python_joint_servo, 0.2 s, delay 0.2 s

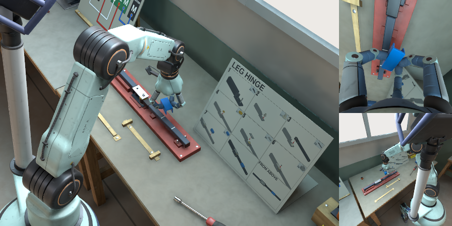R joints -31 19 101 -7 52 36, 400 244 927, -1 0 -100, 100 -3 -1, 20, tips 0 -26 134, 7 12 127, -6 12 128. Torso joints 208. Base. Camera 2 -694 1996, 27 62 -74, 92 -39 1
arm.servo_j([-0.540, 0.333, 1.756, -0.114, 0.912, 0.635])
arm.gripper.move(0.020)
arm.move_thumb(0.000, -0.026, 0.134)
arm.move_index(0.007, 0.012, 0.127)
arm.move_middle(-0.006, 0.012, 0.128)
torso.move(0.208)
base.move(0.000, 0.000, 0.000)

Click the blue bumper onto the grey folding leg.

arm.servo_j([-0.474, 0.298, 1.834, -0.108, 0.864, 0.340])
arm.gripper.move(0.005)
arm.move_thumb(0.000, -0.004, 0.119)
arm.move_index(-0.006, -0.004, 0.111)
arm.move_middle(0.007, -0.004, 0.111)
